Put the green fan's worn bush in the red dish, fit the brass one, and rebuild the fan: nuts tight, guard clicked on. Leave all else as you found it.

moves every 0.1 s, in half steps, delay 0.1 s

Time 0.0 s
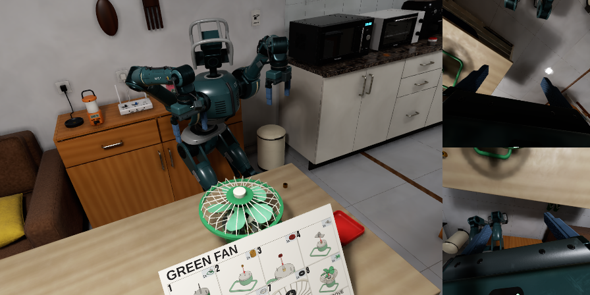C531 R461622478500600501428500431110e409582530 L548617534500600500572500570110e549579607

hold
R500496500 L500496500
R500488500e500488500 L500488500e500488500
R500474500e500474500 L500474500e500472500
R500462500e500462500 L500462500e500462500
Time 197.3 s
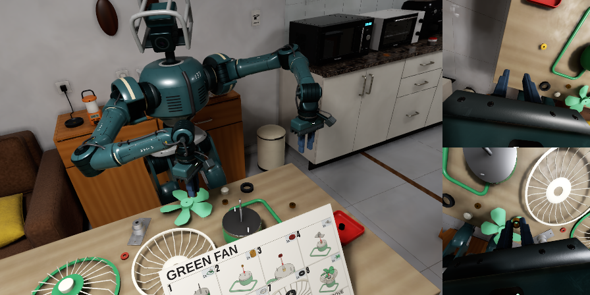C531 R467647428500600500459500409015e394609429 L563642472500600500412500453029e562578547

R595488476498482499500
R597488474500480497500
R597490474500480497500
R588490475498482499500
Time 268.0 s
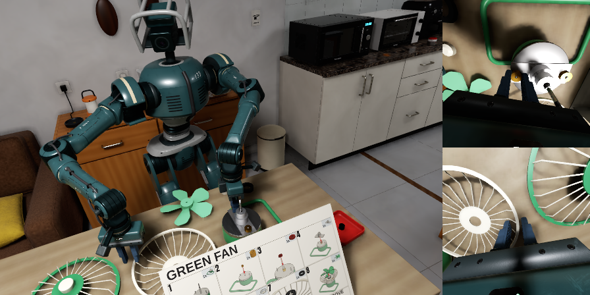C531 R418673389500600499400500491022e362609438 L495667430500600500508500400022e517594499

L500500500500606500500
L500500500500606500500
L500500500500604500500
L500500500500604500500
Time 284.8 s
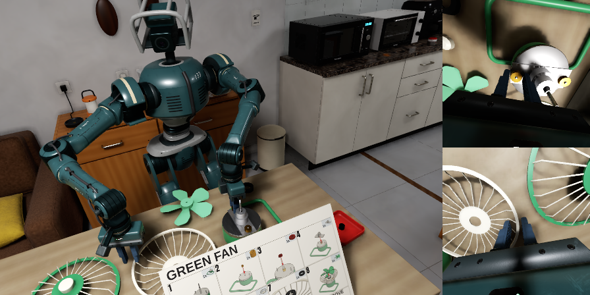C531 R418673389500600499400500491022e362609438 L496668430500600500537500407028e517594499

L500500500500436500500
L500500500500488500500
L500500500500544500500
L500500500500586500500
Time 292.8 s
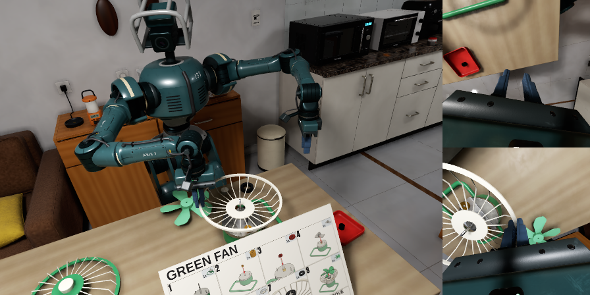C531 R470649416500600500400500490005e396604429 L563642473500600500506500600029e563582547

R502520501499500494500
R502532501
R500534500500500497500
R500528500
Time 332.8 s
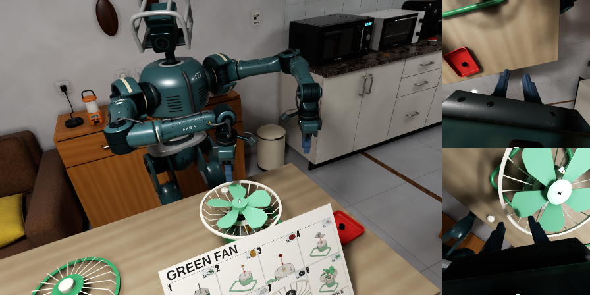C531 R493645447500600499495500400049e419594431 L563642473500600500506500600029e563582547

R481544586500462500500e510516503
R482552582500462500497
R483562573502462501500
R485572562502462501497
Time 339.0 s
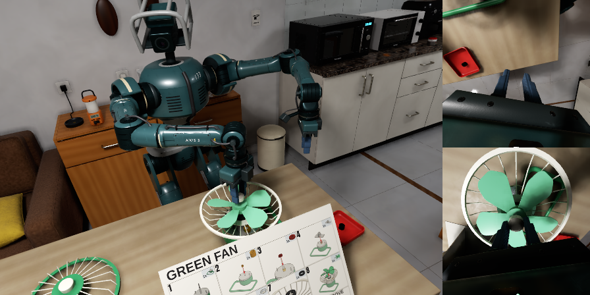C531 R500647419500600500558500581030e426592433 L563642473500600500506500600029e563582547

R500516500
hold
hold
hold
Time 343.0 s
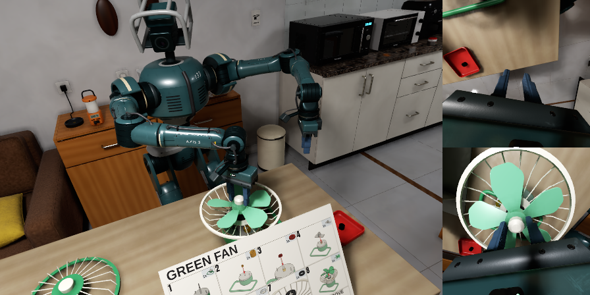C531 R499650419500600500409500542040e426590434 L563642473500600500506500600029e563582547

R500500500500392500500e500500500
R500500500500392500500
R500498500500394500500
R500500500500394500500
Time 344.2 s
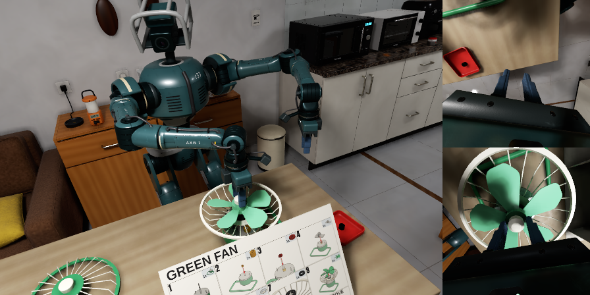C531 R500650419500600500540500408040e426592433 L563642473500600500506500600029e563582547

R500500500498392499500
R500498500500392500500
R500500500500392500500e500502500
R500502500500392500500
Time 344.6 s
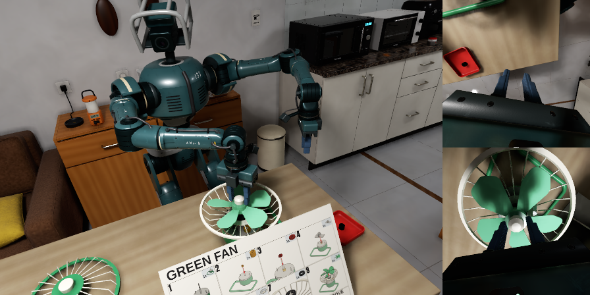C531 R500650419500600500597500475040e425593433 L563642473500600500506500600029e563582547

R500500500500392500500
R500500500500392500500e502498501
R500500500498394499500
R500498500498402499460
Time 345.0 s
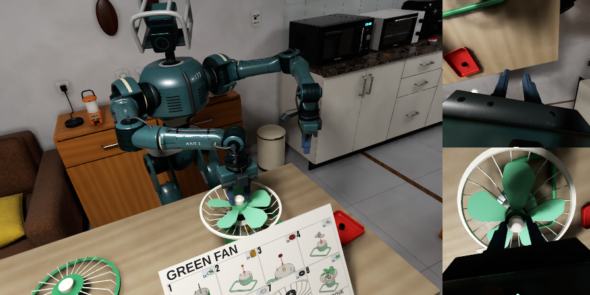C531 R500650419500600500590500544040e426593433 L563642473500600500506500600029e563582547

R500498500500438500500
R500502500500488500500
R500502500500544500500
R500502500500586500500e500494500
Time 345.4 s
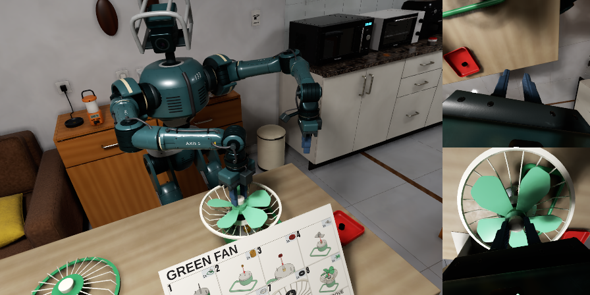C531 R500650419500600500573500568030e425594433 L563642473500600500506500600029e563583547

R500502500500604500500
R500502500500608500500
R500502500502608501500e502498501
R500502500500606500500
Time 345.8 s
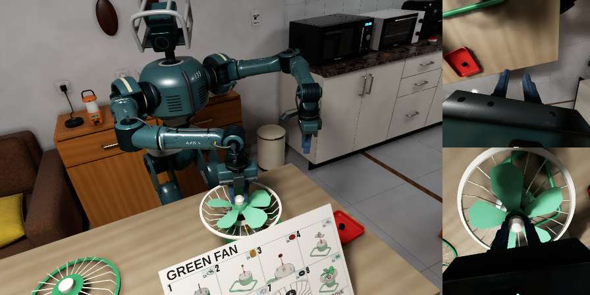C531 R500650419500600500600500499030e425593433 L563642473500600500506500600029e563582547

R500502500500606500500
R500502500503608500500e497496500
R500502500500608500500
R500502500500608500500
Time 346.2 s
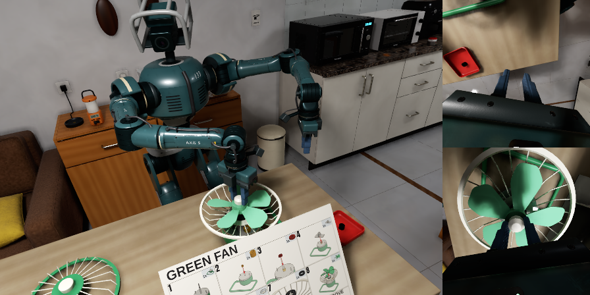C531 R500650419500600500569500427030e425592433 L563642473500600500506500600029e563582547

R500502500501608498500
R500502500500608500500e502494501
R500502500500608500500
R500502500501608498500
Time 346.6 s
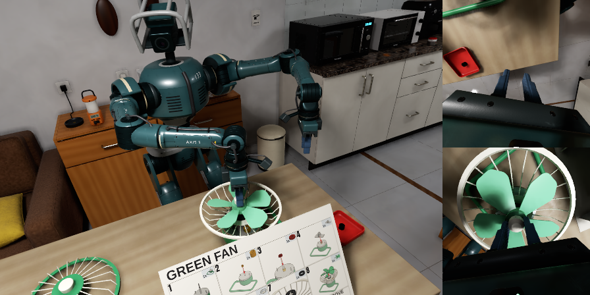C531 R500650419500600499495499400030e426592433 L563642473500600500506500600029e563582547

R500502500501606498500
R500502500501606498500e498496499
R500502500501608498500
R500502500501608498500
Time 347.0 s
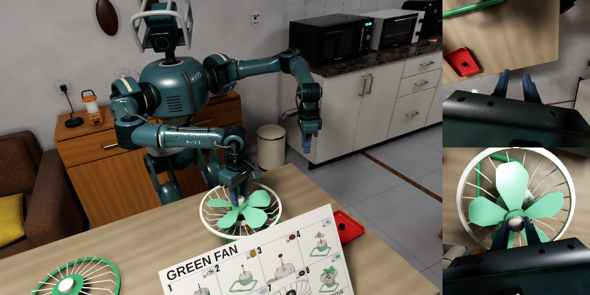C531 R500650419500600499425499434030e426591433 L563642473500600500506500600029e563582547

R500502500501608498500e500496500
R500502500501608498500
R500502500501608498500
R500502500501606498500e500494500
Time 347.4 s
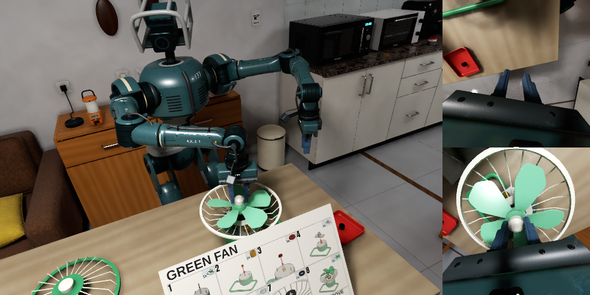C531 R500650419499600500402499518030e426591434 L563642473500600500506500600029e563582547

R500500500501606498500
R500500500501608498500
R500500500500608497500
R500500500500600497500e497496498
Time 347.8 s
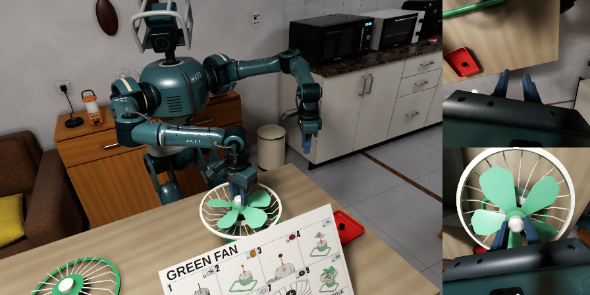C531 R500650419499600500437499577030e426590434 L563642473500600500506500600029e563582547

R500500500498564499500
hold
hold
hold
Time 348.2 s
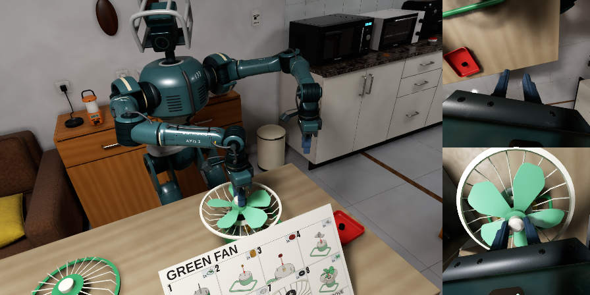C531 R500650419500600500470500595030e426589434 L563642473500600500506500600029e563582547

R500500500498454499510
R500500500498408499500e498502499
R500500500498390499500
R501500498498390499500
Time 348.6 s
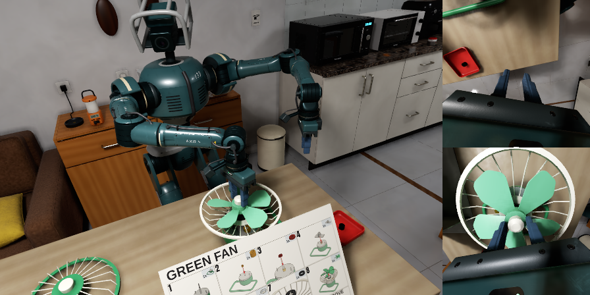C531 R499650419500600500425500567040e426590433 L563642473500600500506500600029e563582547

R501502498500390500500e502500501
R500500500500390500500
R500498500500390500500
R500500500500390500500
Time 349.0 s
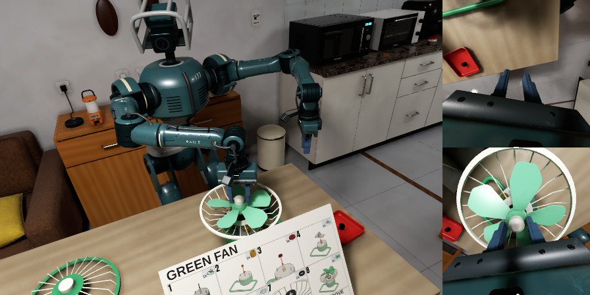C531 R500650419500600500400500501040e426590434 L563642473500600500506500600029e563583547

R500500500500390500500e500500500
R500500500498390499500
R500500500498390499500
R500502500499392502500
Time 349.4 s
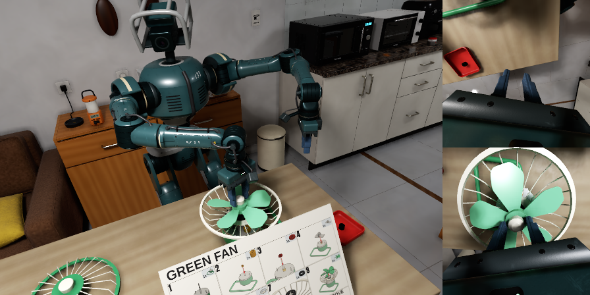C531 R500650419500600500432500427040e425591433 L563642473500600500506500600029e563582547

R500500500499390502500e502500501
R500500500500390500500
R500498500500390500500
R498500499500390500500e500498500
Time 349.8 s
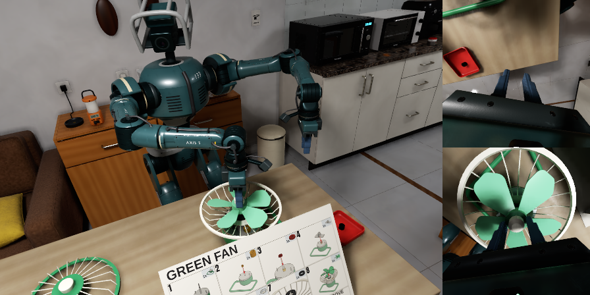C531 R500650419500600500506500400040e426592433 L563642473500600500506500600029e563582547

R500500500500390500500
R500500500498390499500
R500502500500390500500
R500500500500390500500e497500500
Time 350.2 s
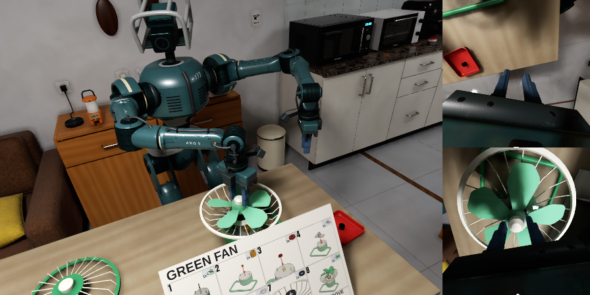C531 R500650419500600500578500437040e425593433 L563642473500600500506500600029e563582547

R500500500500390500500
R500500500498390499500
R500502500498390499500e498502499
R500500500500390500500
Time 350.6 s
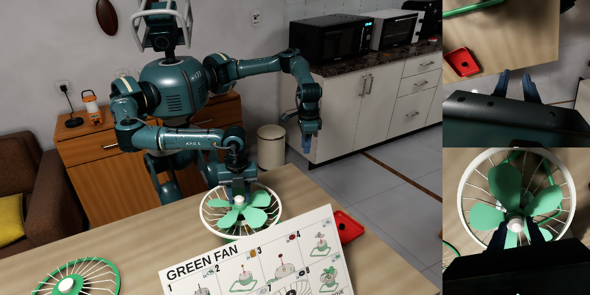C531 R500650419500600500599500514040e425593433 L563642473500600500506500600029e563582547

R500500500500390500500
R500500500500398500460
R500500500498438499500
R500500500500488500500e502492501
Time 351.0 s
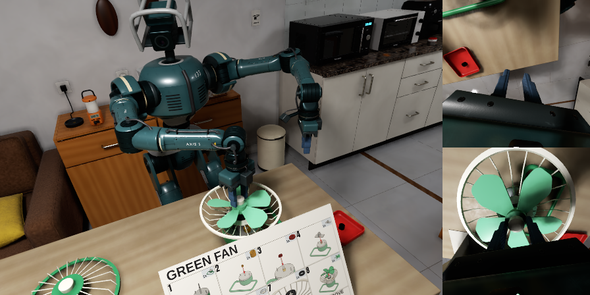C531 R500650419500600500562500578035e425594433 L563642473500600500506500600029e563581547

R500500500500546500500
R500500500500588500500
R500500500500606500500
R500500500500610500500e500498500
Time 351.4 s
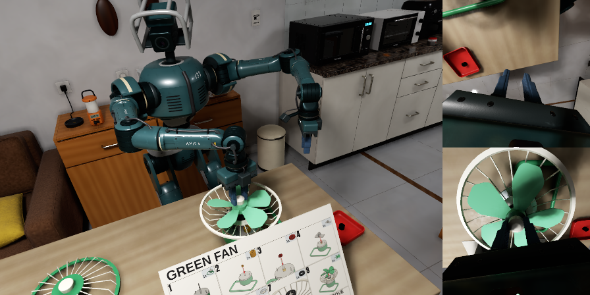C531 R500650419500600500592500538029e425594433 L563642473500600500506500600029e563582547

R500500500500610500500
R500500500502610501500e499494502
R500500500502610501500
R500500500500610500500
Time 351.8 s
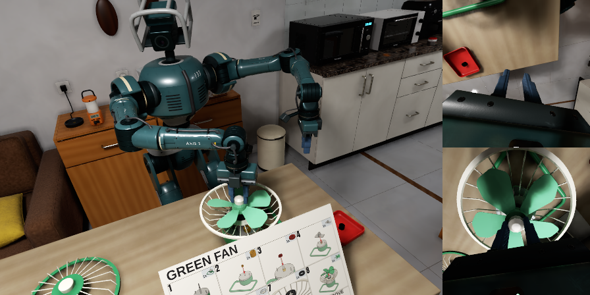C531 R500650419500600500595500468029e425593433 L563642473500600500506500600029e563582547

R500500500500610500500e502494501
R500500500502610501500
R500500500500610500500
R500500500501610498500
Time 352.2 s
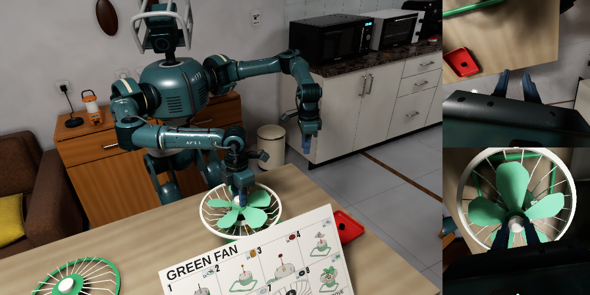C531 R500650419500600500541500409029e426592433 L563642473500600500506500600029e563583547

R500500500501610498500e498496499
R500500500501610498500
R500500500501610498500e500490500
R500500500501610498500
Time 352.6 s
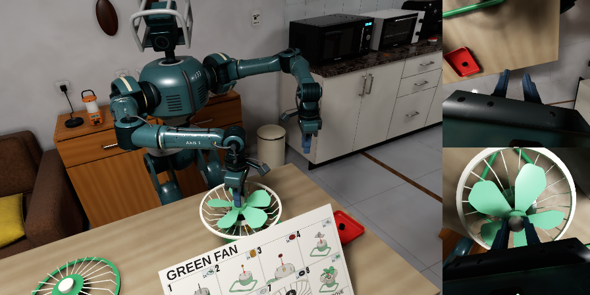C531 R500650419500600500461500408029e425592433 L563642473500600500506500600029e563582547

R500500500501610498500
R500500500501608498500
R500500500501610498500e500494500
R500500500501610498500
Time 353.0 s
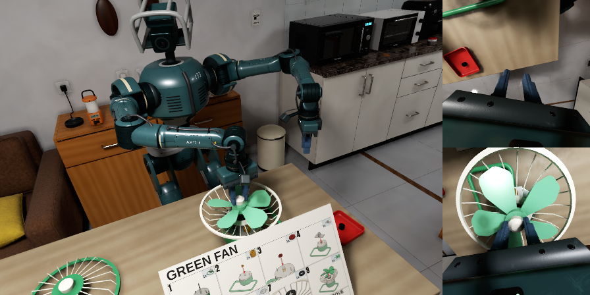C531 R500650419500600499406499465029e426591433 L563642473500600500506500600029e563582547

R500500500501610498500
R500500500501610498500
R500500500501610498500e500492500
R500500500501610498500
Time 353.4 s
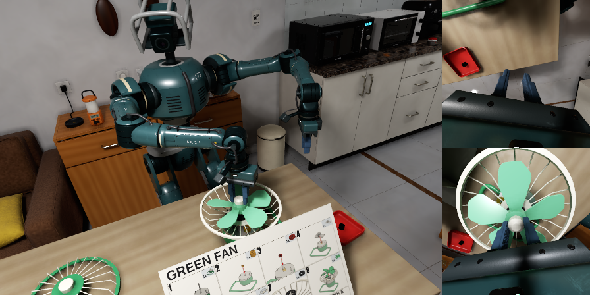C531 R500650419499600500411500545029e426591434 L563642473500600500506500600029e563582547

R500500500500610500500
R500500500500602500500
R500500500500564500500
hold
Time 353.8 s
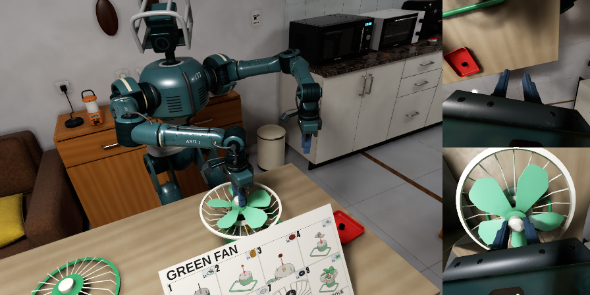C531 R500650419500600500466500594029e426590434 L563642473500600500506500600029e563582547

hold
hold
R500500500500454500511e500498500
R500500500498408499500
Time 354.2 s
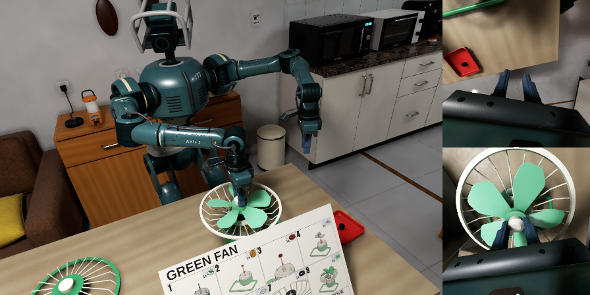C531 R500650419500600500466500594029e426590434 L563642473500600500506500600029e563582547

R500500500498390499500
R500500500500390500500e500502500
R501498498500390500500
R500498500500388500500
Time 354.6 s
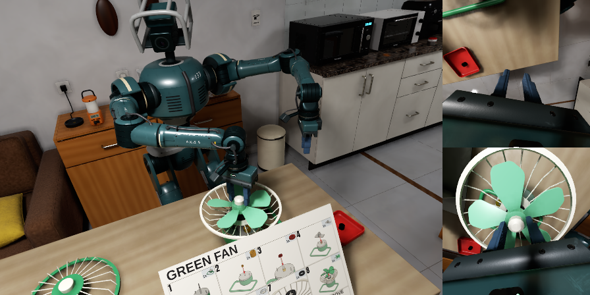C531 R500650419500600500409500540040e426590433 L563642473500600500506500600029e563582547

R500500500500388500500e500502500
R498502499500390500500
R500500500500390500500
R500500500499388502500e502502501
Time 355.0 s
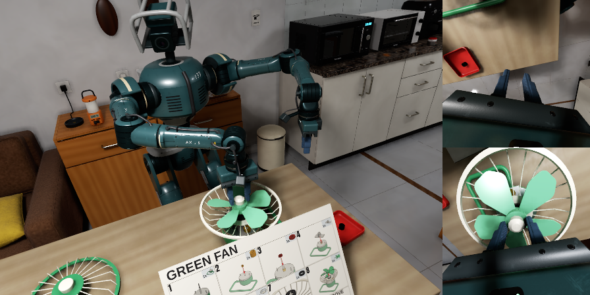C531 R500650419500600500408500460040e425591433 L563642473500600500506500600029e563582547

R500500500498388499500
R500500500500390500500
R500500500500390500500e500502500
R500500500500388500500
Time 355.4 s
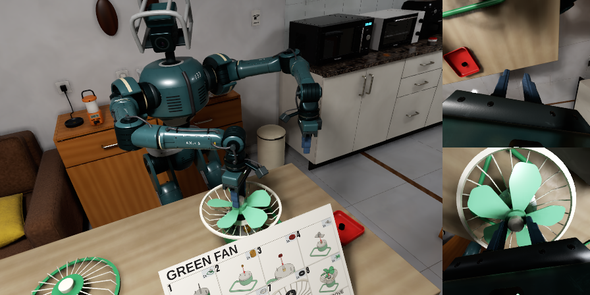C531 R500650419500600500468500405040e425592433 L563642473500600500506500600029e563582547

R500500500498388499500
R500502500498390499500e500498500
R500500500499390502500
R500498500499388502500
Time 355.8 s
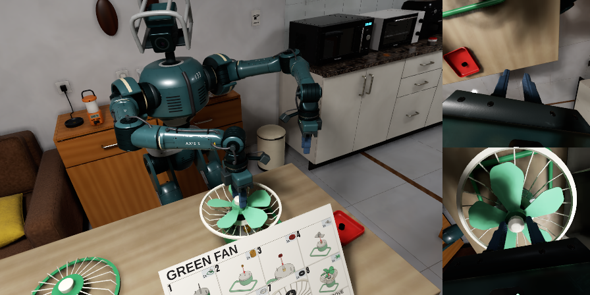C531 R500650419500600500557500418040e426592433 L563642473500600500506500600029e563583547

R500500500500388500500
R500502500500390500500e500498500
R500500500500390500500
R500498500498388499500
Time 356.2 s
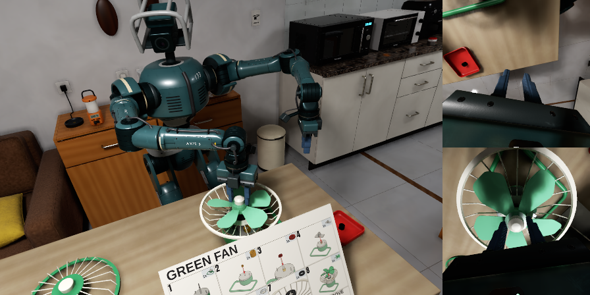C531 R500650419500600500599500487040e426593433 L563642473500600500506500600029e563582547

R500502500498388499500
R500500500500390500500e497500500
R500500500500390500500
R500500500500396500460
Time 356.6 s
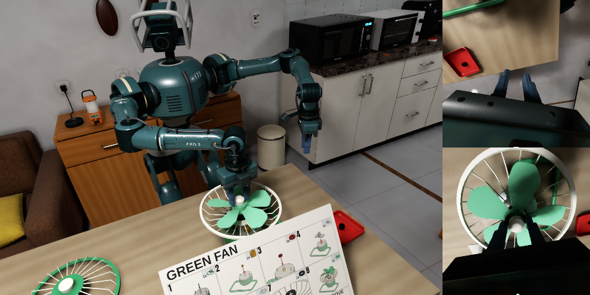C531 R500650419500600500583500556040e425594433 L563642473500600500506500600029e563582547

R500502500500436500500
R501500498500488500500
R500500500500546500500e500494500 Le500502500
R500500500500588500500
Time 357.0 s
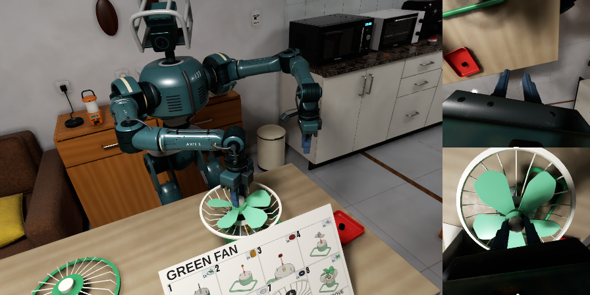C531 R500650419500600500561500579030e426594433 L563642473500600500506500600029e563582547

R500500500500608500500
R500500500500610500500e497496500
R500500500500610500500
R500500500500612500500
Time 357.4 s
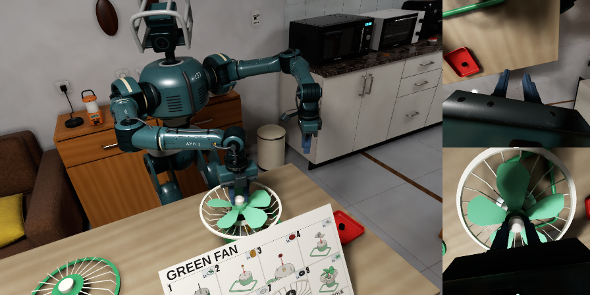C531 R500650419500600500600500503030e425593433 L563642473500600500506500600029e563582547

R500500500500612500500e497496500
R500500500500610500500
R500500500500610500500
R500500500501612498500e500494500
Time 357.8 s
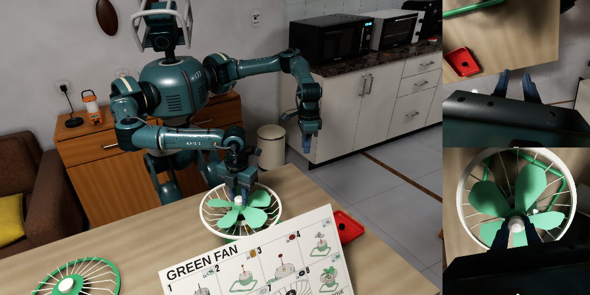C531 R500650419500600500577500436030e425593433 L563642473500600500506500600029e563582547

R500500500501610498500
R500500500500610500500
R500500500500612500500
R500500500501612498500e498496499
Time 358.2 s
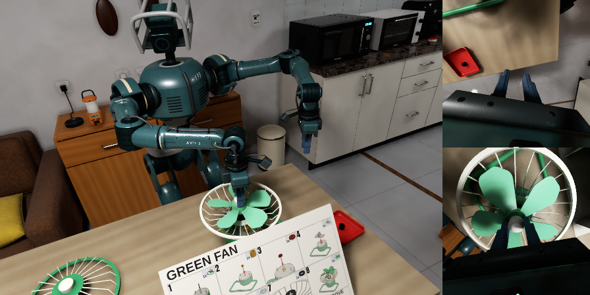C531 R500651419500600500494499400030e426593433 L563642473500600500506500600029e563583547

R500500500501610498500
R500500500501610498500
R500500500501612498500e500496500
R500500500501612498500
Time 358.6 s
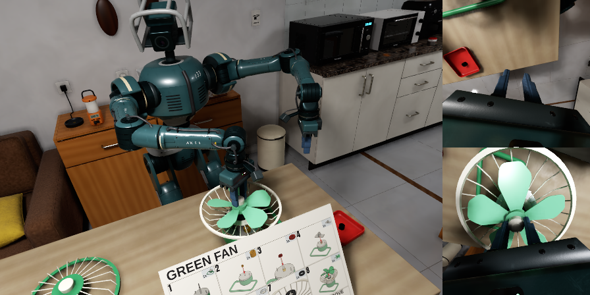C531 R500651419500600499422499437030e426592433 L563642473500600500506500600029e563582547

R500500500501610498500
R500498500501610498500e500492500
R500498500501610498500
R500500500501610498500
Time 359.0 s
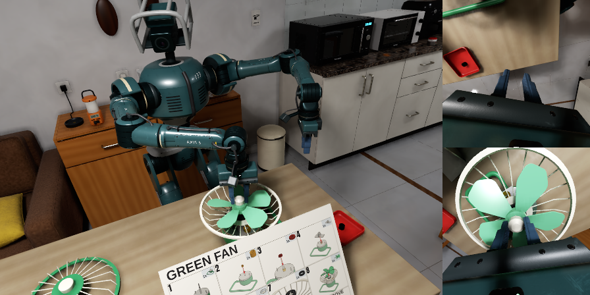C531 R500651419499600500400499504030e426591434 L563642473500600500506500600029e563582547

R500500500501612498500
R500500500501612498500e500490500
R500498500500610497500
R500498500498602499500
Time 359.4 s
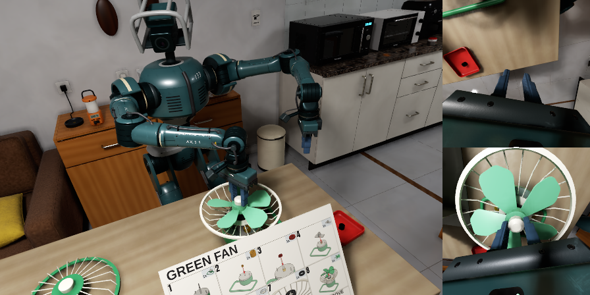C531 R499651419500600500444500583030e426589434 L563642473500600500506500600029e563582547

R500498500500566500500
hold
hold
hold
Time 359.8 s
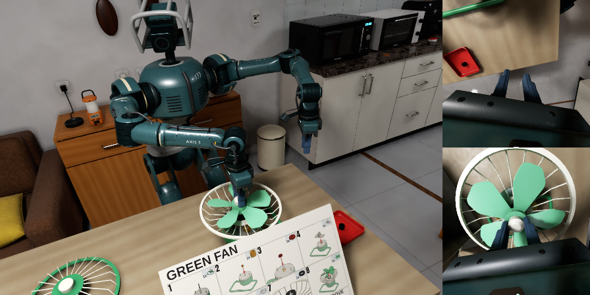C531 R499651419500600500470500595030e426589434 L563642473500600500506500600029e563582547

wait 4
R500496500498454499510
R500496500498408499500
R500498500500392500500e500502500
R498502499500390500500
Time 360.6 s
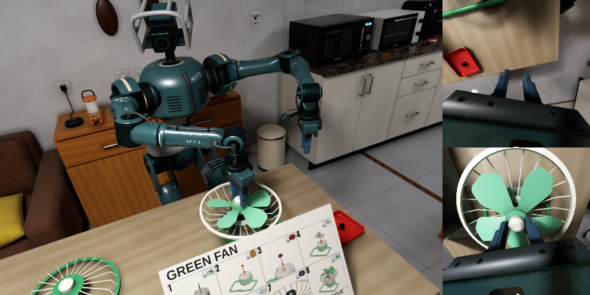C531 R500650419500600500440500580040e426590433 L563642473500600500506500600029e563582547

R500502500500390500500
R500502500500390500500e500504500
R500500500500390500500
R500500500498390499500
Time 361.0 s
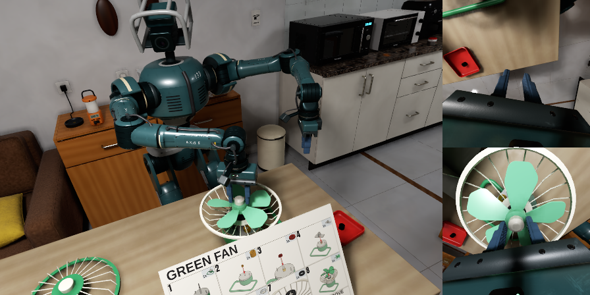C531 R500650419500600500401500511040e426591433 L563642473500600500506500600029e563582547

R500500500498388499500e500498500
R500500500499388502500
R500498500499390502500
R500500500500390500500
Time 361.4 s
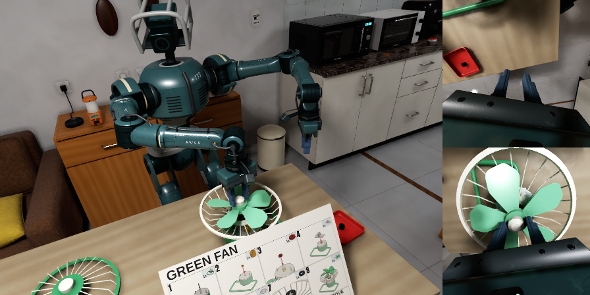C531 R500650419500600500425500434040e426591433 L563642473500600500506500600029e563583547

R500500500500390500500e500500500
R500502500500390500500
R500500500500390500500
R498502499500390500500e500500500
